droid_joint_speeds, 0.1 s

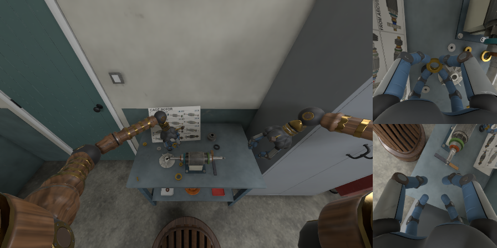R joints 88 99 -108 120 114 -59 35, 494 -399 287, 0 43 -90, 96 -24 -11, 58, tips 0 -39 179, 38 0 179, 0 39 179, -39 0 179. L joints 40 58 -91 88 72 -81 100, 671 90 81, -10 -26 -96, -59 -76 27, 37, tips 0 28 177, 29 0 178, 0 -29 177, -28 0 177. Torso joints 470. Base. Head 0 46. Camera 117 -2 895, 69 0 -72, 0 -100 0

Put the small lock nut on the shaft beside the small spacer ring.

[0.00, 0.00, 0.00, 0.00, 0.00, 0.00, 0.00, 0.71, 0.000, 0.000, 0.000, 0.000, 0.000, 0.000, 0.000, 0.000, 0.000, 0.000, 0.000, 0.000, 0.39, -0.25, 0.15, 0.04, 0.38, -0.01, -0.16, 0.89, 0.000, 0.000, 0.000, 0.000, 0.000, 0.000, 0.000, 0.000, 0.000, 0.000, 0.000, 0.000, 0.000, 0.000, 0.000, 0.00, 0.00, 0.00]
